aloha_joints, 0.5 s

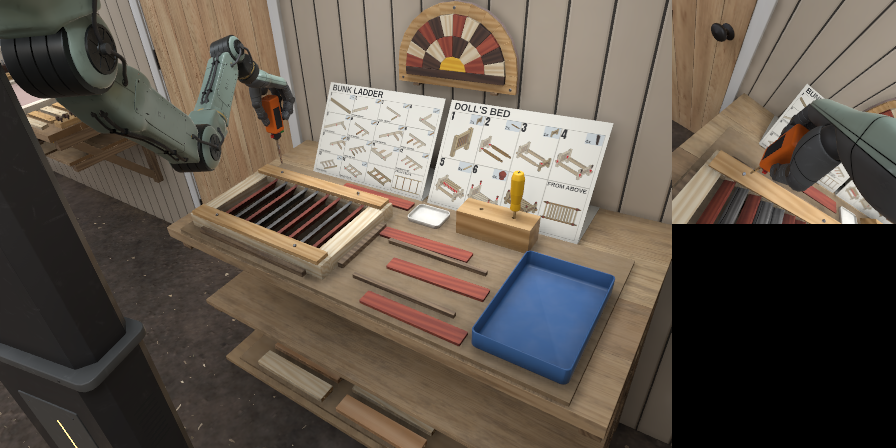R joints -16 39 76 -18 -83 27, 793 162 1077, 1 -1 -100, 97 -24 1, 36, tips 19 30 148, 28 84 150, 5 85 150, -16 78 145. Torso joints 770. Camera -413 -659 1642, 73 40 -56, 41 -91 -12
[-0.288, 0.687, 1.329, -0.319, -1.440, 0.475, 0.31, 0.019, 0.030, 0.148, 0.028, 0.084, 0.150, 0.005, 0.085, 0.150, -0.016, 0.078, 0.145, 0.770]

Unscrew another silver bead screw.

[-0.298, 0.683, 1.300, -0.323, -1.406, 0.496, 0.18, 0.023, 0.069, 0.134, 0.026, 0.057, 0.142, 0.005, 0.071, 0.146, -0.016, 0.078, 0.145, 0.770]
